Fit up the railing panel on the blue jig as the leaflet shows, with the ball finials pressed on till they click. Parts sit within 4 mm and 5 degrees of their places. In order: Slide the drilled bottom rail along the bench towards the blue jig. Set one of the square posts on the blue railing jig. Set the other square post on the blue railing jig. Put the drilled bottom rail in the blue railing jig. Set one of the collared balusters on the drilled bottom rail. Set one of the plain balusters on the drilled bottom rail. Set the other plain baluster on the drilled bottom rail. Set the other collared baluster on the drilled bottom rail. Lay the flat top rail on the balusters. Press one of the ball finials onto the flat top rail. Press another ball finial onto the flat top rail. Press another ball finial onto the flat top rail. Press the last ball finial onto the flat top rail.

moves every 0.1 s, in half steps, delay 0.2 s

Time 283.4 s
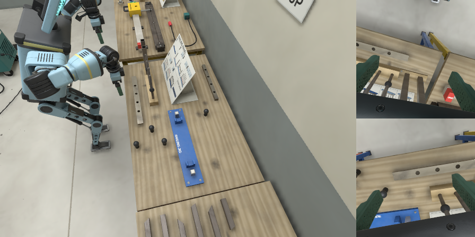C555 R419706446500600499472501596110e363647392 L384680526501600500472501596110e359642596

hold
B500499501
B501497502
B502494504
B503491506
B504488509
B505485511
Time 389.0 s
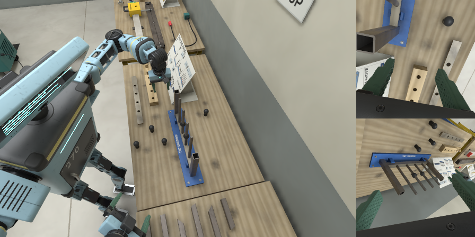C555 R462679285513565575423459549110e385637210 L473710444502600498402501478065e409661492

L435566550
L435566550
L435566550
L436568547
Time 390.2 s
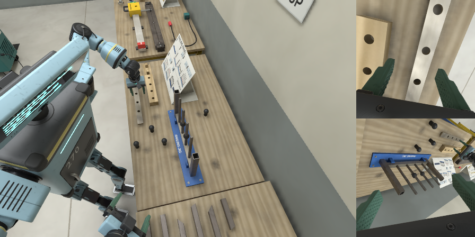C555 R462679285513565575423459549110e385638210 L430755477500600499402500478065e370655490

L492510506
hold
hold
hold
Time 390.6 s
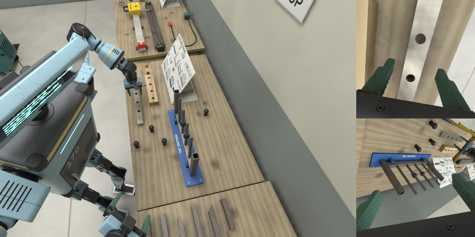C555 R462679285513565575423459549110e385638210 L428758479501600499402500478065e369655490

hold
L502516499
L503532500
L503544500
L503548500
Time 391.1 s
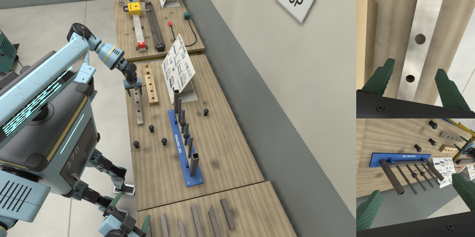C555 R462679285513565575423459549110e385637210 L428761479501600499402500479065e372656491

L502540499e525520506
L500530500
L498516501
hold
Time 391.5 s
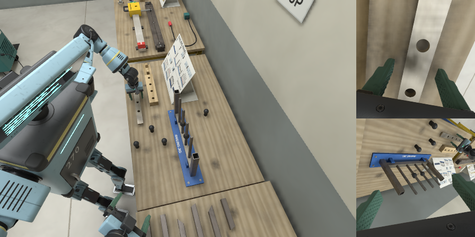C555 R463679285513565575423459549110e385637210 L428770479501600499402500478065e378660492

hold
L500500500500500500460
L500500500500500500460
L500500500500500500460
L500500500500500500460
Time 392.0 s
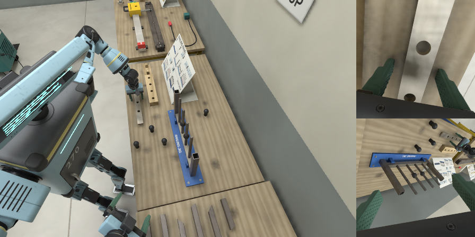C555 R462679285513565575423459549110e385637210 L428771479501600499402500478057e378660492

L500500500500500500464
hold
L502498499
L505484496
L510466490
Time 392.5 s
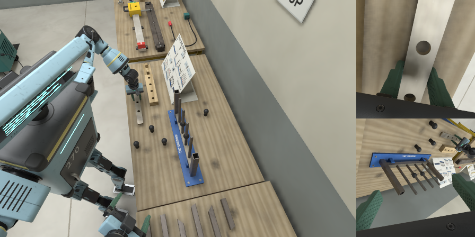C555 R462679285513565575423459549110e385638210 L428771479501600499402500478036e378660492

L525448470
L537430453
L549422442e504504499
L551424438e514508502
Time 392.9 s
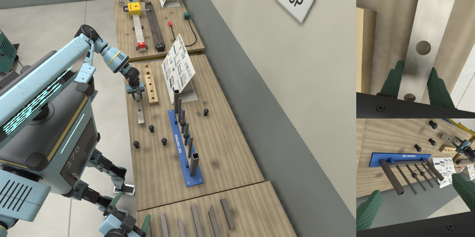C555 R462679285513565575423459549110e385637210 L433762474500600500402500478036e377658492

L553426434e528510504
L550426434e538512503
L551424432e548512503
L549424432e557512502
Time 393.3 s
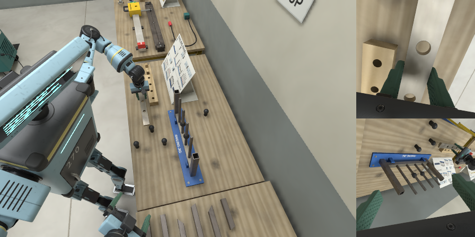C555 R463679285513565575423459549110e385637210 L444747460500600500403500478036e383660493

L549424432e561516501
L549426432
L549428432500502500500
L550426431
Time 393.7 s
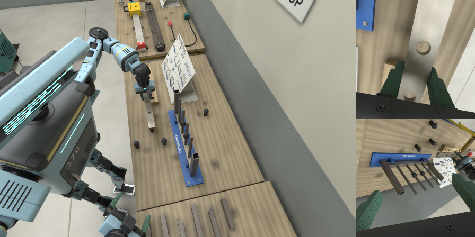C555 R463679285513565575423459549110e386638210 L456730443500600500403500477036e397663493

L550426431
L550428431
L550430431499502498500
L552430430
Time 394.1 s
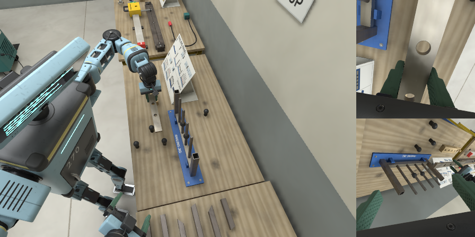C555 R463679285513565575423459549110e385638210 L468715428500600500403500478036e417663489

L553434428
L558438427e590476446
L563444428e585472439
L567448430
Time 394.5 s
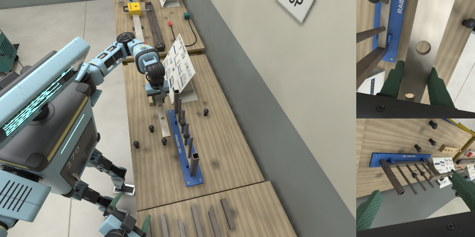C555 R463679285513565575423459549110e385637210 L478704415500600500402500478036e438661479

L571462432
L579472436
L583486443
L581498455
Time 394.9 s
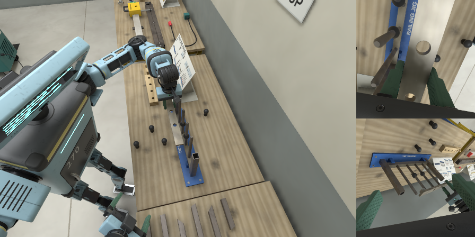C555 R463679285513565575423459549110e385637210 L494696400500600500402500478036e455657464

L564506471
L542508483
L521504494e507496489
Le500494500
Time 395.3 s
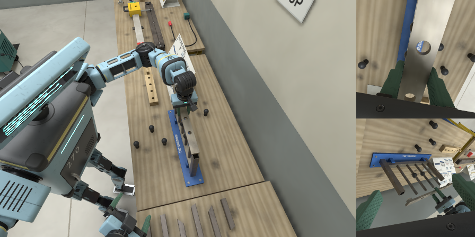C555 R463679285513565575423459549110e385637210 L509698392500600499402500478036e463657453

hold
hold
hold
hold
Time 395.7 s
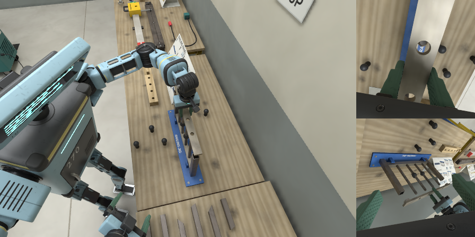C555 R463679285513565575423459549110e385638210 L510699392501600499402501478036e463657453

L497492500
hold
hold
hold
L498504497
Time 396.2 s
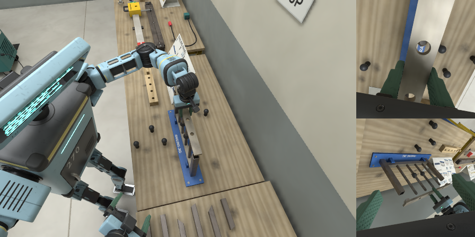C555 R463679285513565575423459549110e385638210 L509699393501600499402501478036e463657453

L495516496
L496518498
L499514498
L500514500
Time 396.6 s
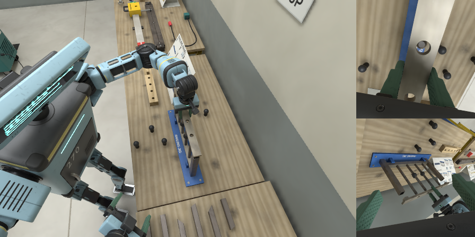C555 R463679285513565575423459549110e385638210 L509703392501600499402501478036e463659453

L498516501
L497516500
L499514498
L499514498
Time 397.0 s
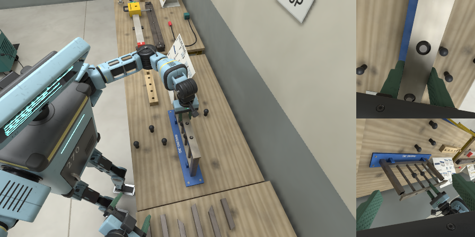C555 R463679285513565575423459549110e385638210 L509709392501600499402501478036e463661453

L497512500
L497504500
hold
hold
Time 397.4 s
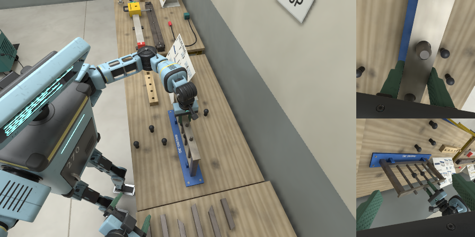C555 R463679285513565575423459549110e385638210 L509712392501600499402501478036e463663454

L499502498500500500524
hold
hold
hold
L498490501
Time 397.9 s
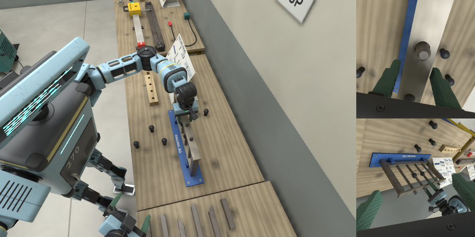C555 R462679285513565575423459549110e385638210 L509712392501600499402501478060e463663453

L498468501
L489454499
L469456493
L445468487
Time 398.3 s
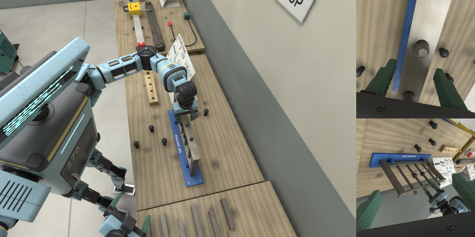C555 R463679285513565575423459549110e385638210 L508706392501600499402501478060e463661454

L418484482e486488521
L411516486e482500526
L423556492e484520525
L440588498e484534522
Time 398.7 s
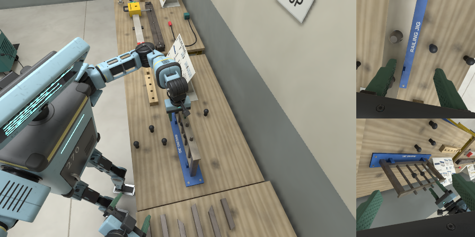C555 R462679285513565575423458549110e385638210 L492703389502600499402501478060e460659458

L458602505
L471604508
L479610509
L486606508
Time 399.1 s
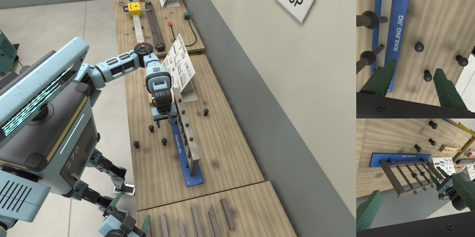C555 R463679285513565575423458549110e385637210 L482725389501600499402501478060e457668462

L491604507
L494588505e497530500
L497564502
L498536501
